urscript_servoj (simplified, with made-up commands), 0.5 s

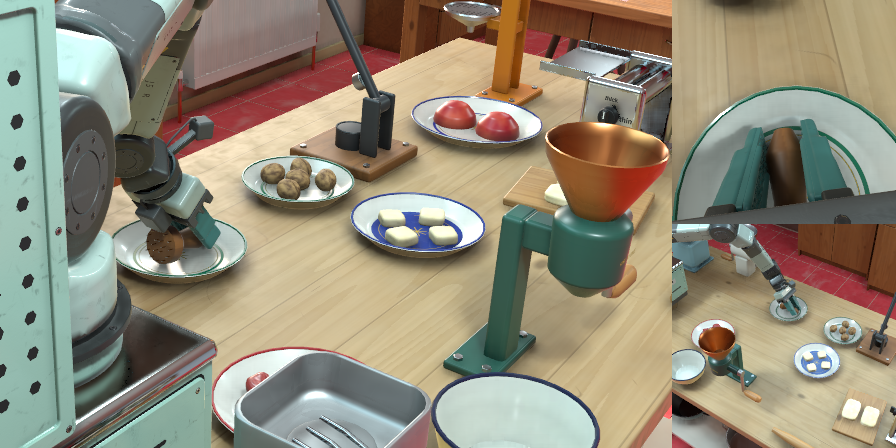R joints 71 71 24 88 64 -39 129, 300 -590 26, 0 -62 -79, -100 -1 0, 29. Camera -564 440 692, 48 -76 -43, -83 -56 6
servoj([1.2373, 1.2415, 0.4135, 1.5429, 1.1092, -0.6729, 2.2462])
rq_move(176)

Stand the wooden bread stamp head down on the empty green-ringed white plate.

servoj([1.2673, 1.1041, 0.4600, 1.6297, 1.2933, -0.6571, 2.0906])
rq_move(179)
